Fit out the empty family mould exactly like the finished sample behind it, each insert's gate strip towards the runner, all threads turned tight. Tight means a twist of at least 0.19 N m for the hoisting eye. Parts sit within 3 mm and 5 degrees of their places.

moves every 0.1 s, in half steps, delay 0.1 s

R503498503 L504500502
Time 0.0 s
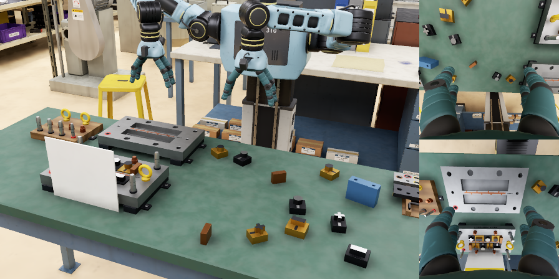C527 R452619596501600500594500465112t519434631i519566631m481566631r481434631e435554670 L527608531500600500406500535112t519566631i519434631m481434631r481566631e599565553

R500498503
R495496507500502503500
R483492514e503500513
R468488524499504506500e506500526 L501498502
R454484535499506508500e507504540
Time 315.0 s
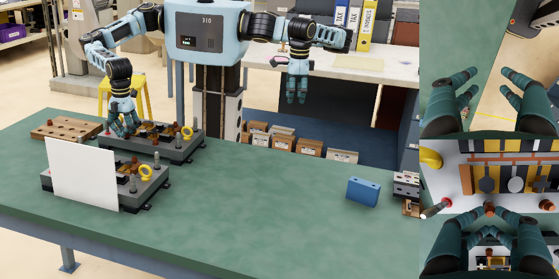C527 R427662583500600500593500462014t519486631i519516631m481506628r481495628e392605652 L569628582500600500507500600038t519527631i519473631m481473631r481528631e615594640

hold
hold
R498500504
R498504504497500497500
R497506505496500495500
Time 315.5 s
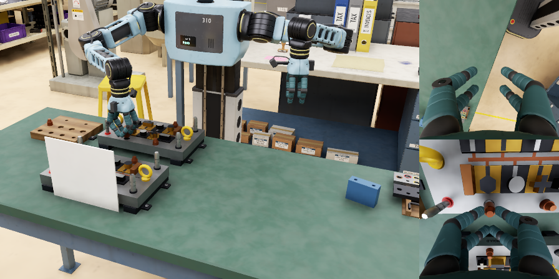C527 R427662584500600500593500462014t519486631i519516631m481506628r481495628e392605652 L569628582500600500507500600038t519527631i519473631m481473631r481528631e615594640

R497508505
R497506505
R498506504
R500506503
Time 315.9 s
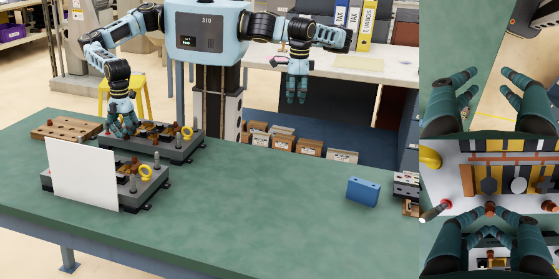C527 R427663584502600499593498462014t519486631i519516631m481506628r481495628e391606653 L569628582500600500507500600038t519527631i519473631m481473631r481528631e615594640

R500508503
R500508503
R500510503
R500510503
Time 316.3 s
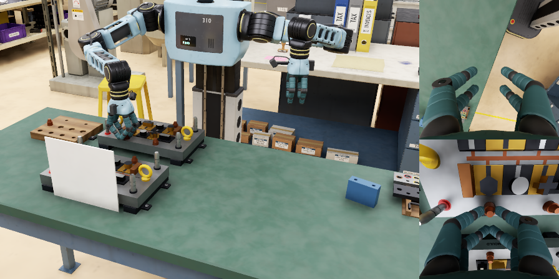C527 R427664584502600499593498462014t519486631i519516631m481506628r481495628e391606653 L569628582500600500507500600038t519527631i519473631m481473631r481528631e615594640

R500510503
R498508504
hold
hold
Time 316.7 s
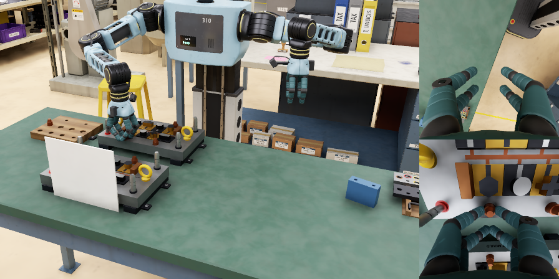C527 R427666584502600499593498462014t519486631i519516631m481506628r481495628e391607653 L569628582500600500507500600038t519527631i519473631m481473631r481528631e615594640

hold
Rt500507498i500488496m500495498r500505498
R500500503t500499500i500499500m500499500r500499500
R500498503t500498500i500502500m500502500r500498500
R498492501t500496500i500504500m500504500r500496500
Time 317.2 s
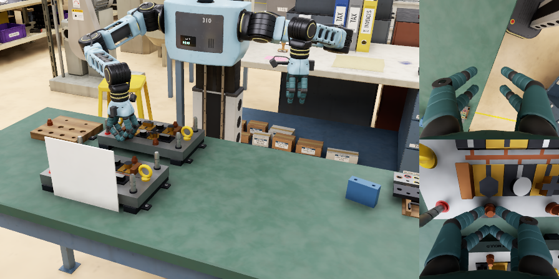C527 R427666584502600499593498462015t519486631i519517632m481507628r481494628e391607653 L569628582500600500507500600038t519527631i519473631m481473631r481528631e615594640

R497474503t500490500i500510499m500512501r500488501
R494450505500498500500t500489500i500510499m500514502r500485502
R474422516500494500500t500492500i500505499m500513502r500486502
R446404529500488500500t500497500m500509502r500491502
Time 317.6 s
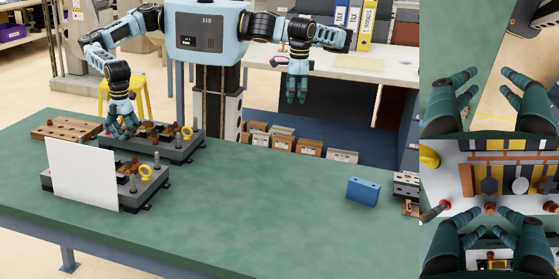C527 R426663584502600499593498463032t519477631i519525631m481516629r481484629e391606653 L569628582500600500507500600038t519527631i519473631m481473631r481528631e615594640

R404416550500482500500i500499500r500495501
R373440566502478499500m500503501r500497501
R352468578503474500500i500499500
R343484583501472502500
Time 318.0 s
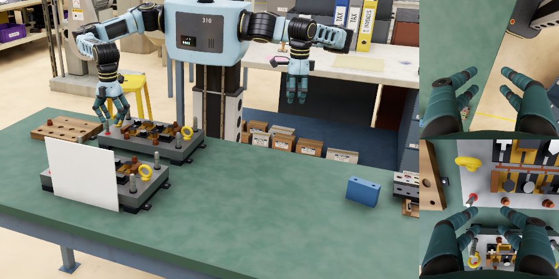C527 R415650590502600499595498470036t519474631i519526631m481524631r481476631e383600661 L569628582500600500507500600038t519527631i519473631m481473631r481528631e615594640

R341494584503470503500m500501500
R341498584503468503500
R343500586503468503500
R341502584501468502500
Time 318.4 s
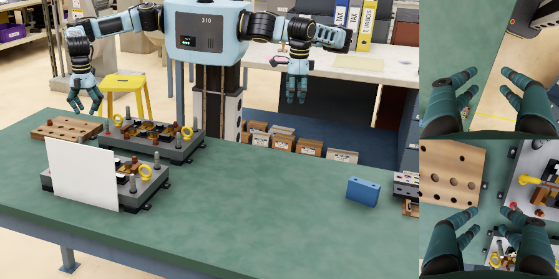C527 R390648603502600499599498486036t519474631i519526631m481525631r481475631e374598678 L569628582500600500507500600038t519527631i519473631m481473631r481528631e615594640

R341506584501470502500
R346516583501472502500
R362544575500476503500
R386570563501480504500
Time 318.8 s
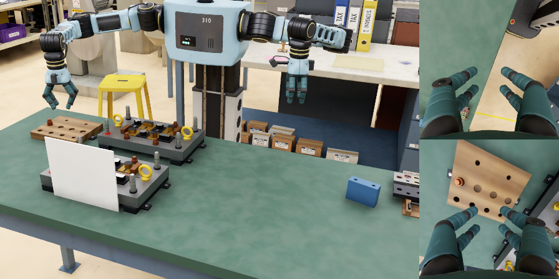C527 R365649616502600500600498503035t519474631i519526631m481525631r481475631e371595692 L569628582500600500507500600038t519527631i519473631m481473631r481528631e615594640

R423582542501484504500
R458574524
R483548511500494503500
R497526505
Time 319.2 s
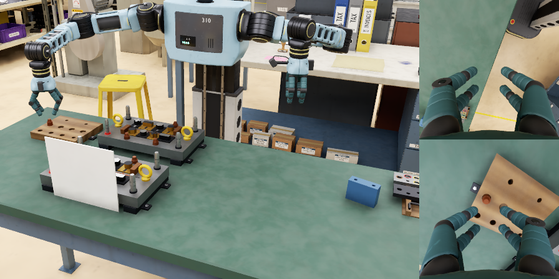C527 R350660624501600500599499513035t519474631i519526631m481525631r481475631e371597697 L569628582500600500507500600038t519527631i519473631m481473631r481528631e615594640

hold
hold
hold
hold
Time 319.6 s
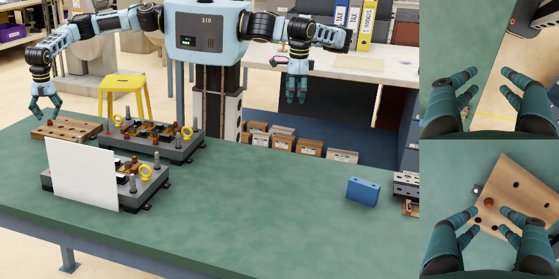C527 R349664624500600500599500514035t519474631i519526631m481525631r481475631e371597697 L569628582500600500507500600038t519527631i519473631m481473631r481528631e615594640

hold
hold
R503498500
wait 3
R501510502
R501520502
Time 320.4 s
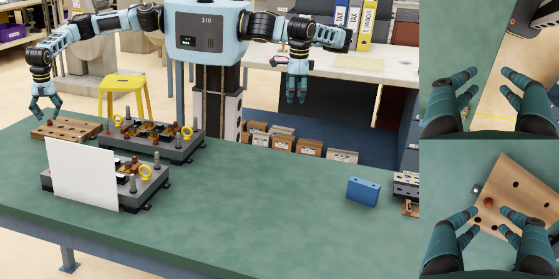C527 R350664624500600500599500514035t519474631i519526631m481525631r481475631e371597697 L569628582501600500507500600038t519527631i519473631m481473631r481528631e615594640

R501532502
R498538501
R498534501
R500528503
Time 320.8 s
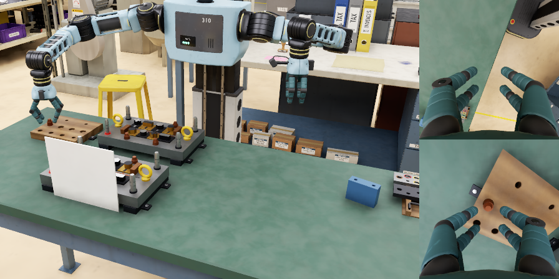C527 R350668624500600500599500514035t519474631i519526631m481525631r481475631e371599696 L569628582500600500507500600038t519527631i519473631m481473631r481528631e615594640

R501516502
R501508502498500501500
hold
hold
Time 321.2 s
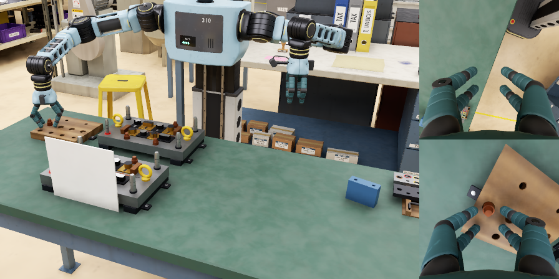C527 R350672624500600500599500514035t519474631i519526631m481525631r481475631e371600696 L569628582501600500507500600038t519527631i519473631m481473631r481528631e615594640

hold
Rt500506500i500494500m500494500r500506500
Rt500512500i500488500m500488500r500512500
Rt500512500i500488500m500488500r500512500
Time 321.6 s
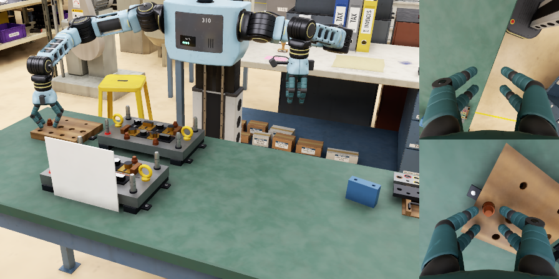C527 R350672624500600500599500514030t519477631i519523631m481523631r481477631e371600696 L569628582501600500507500600038t519527631i519473631m481473631r481528631e615594640

Rt500506500i500494500m500494500r500506500
Rt500503498i500495498m500495498r500505498
Rt500508496i500488495m500490495r500510495
Rt500512494i500481491m500484492r500516492
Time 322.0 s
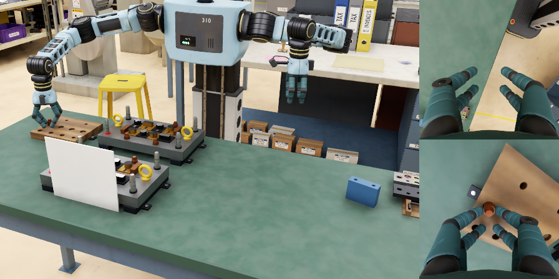C527 R349672624500600500599500514016t519484631i519517631m481513630r481487630e371600696 L569628582501600500507500600038t519527631i519473631m481473631r481528631e615594640

Ri500482492
Rt500512496i500481492m500490496r500510496
R501496502
R501490502
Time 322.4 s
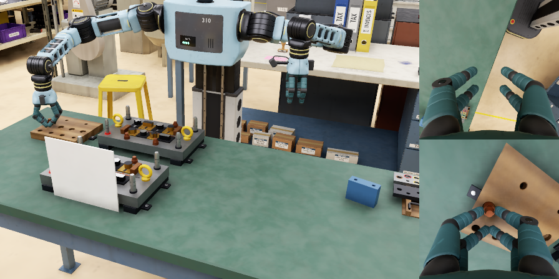C527 R349672624500600500599500514014t519485630i519516631m481506627r481494627e371600696 L569628582501600500507500600038t519527631i519473631m481473631r481528631e615594640

R501474502500498500500
R503452503500492500500
R510420502500476500500
R521394503500460500500e494466515
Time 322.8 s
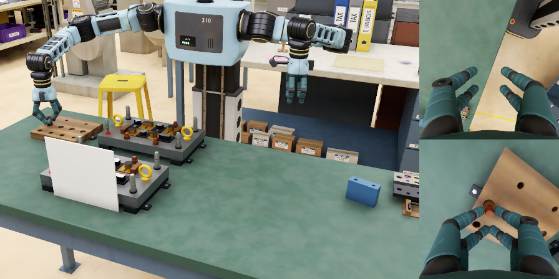C527 R350667624500600500599500517014t519485630i519516631m481506628r481494628e371599696 L569628582501600500507500600038t519527631i519473631m481473631r481528631e615594640

R544386506500444500500e495464522
R568390506500432500500e495464519
R593414506502422499500e498478517
R612440506502416499500
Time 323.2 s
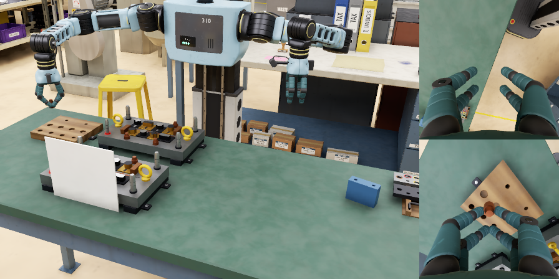C527 R357650624499600499589501545014t519485630i519516631m481506628r481494628e370593700 L569628582501600500507500600038t519527631i519473631m481473631r481528631e615594640

R623468508502412499500
R626484508502410499500
R627494509502408499500
R626498508502406499500
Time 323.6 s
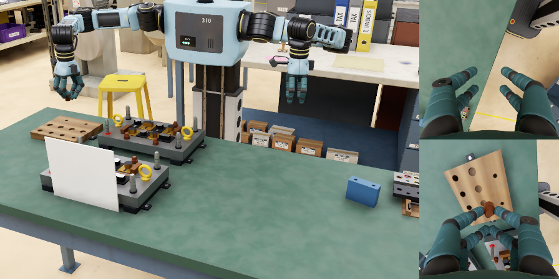C527 R375645625500600499558501581014t519485630i519516631m481506628r481494628e370592702 L569628582501600500507500600038t519527631i519473631m481473631r481528631e615594640

R626500508502406499500
R626500508502404499500
R626500508500404500500
R626500508500404500500
